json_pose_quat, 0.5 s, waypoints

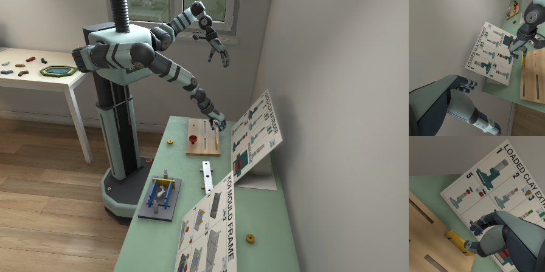R 564 84 105, 0 1 -100, 83 55 0, 21, tips 13 23 104, 20 56 106, 5 56 105, -9 34 56. L 400 300 330, 0 0 -100, -100 0 0, 81, tips 13 10 103, 18 -89 104, 3 -89 105, -11 -90 102. Base. Camera 1057 -772 792, -44 67 -60, 81 58 6
{"right": {"position": [0.564, 0.084, 0.105], "rotation": [0.003, -0.473, -0.881, -0.004], "gripper": 0.021, "thumb": [0.013, 0.023, 0.104], "index": [0.020, 0.056, 0.106], "middle": [0.005, 0.056, 0.105], "ring": [-0.009, 0.034, 0.056]}, "left": {"position": [0.400, 0.300, 0.330], "rotation": [0.001, 0.707, -0.707, 0.000], "gripper": 0.081, "thumb": [0.013, 0.010, 0.103], "index": [0.018, -0.089, 0.104], "middle": [0.003, -0.089, 0.105], "ring": [-0.011, -0.090, 0.102]}, "base": [0.000, 0.000, 0.000]}

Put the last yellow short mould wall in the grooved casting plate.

{"right": {"position": [0.566, 0.082, 0.057], "rotation": [0.001, -0.455, -0.890, -0.005], "thumb": [0.013, 0.023, 0.105]}, "left": {"position": [0.401, 0.299, 0.330], "rotation": [0.000, 0.707, -0.707, -0.001]}}
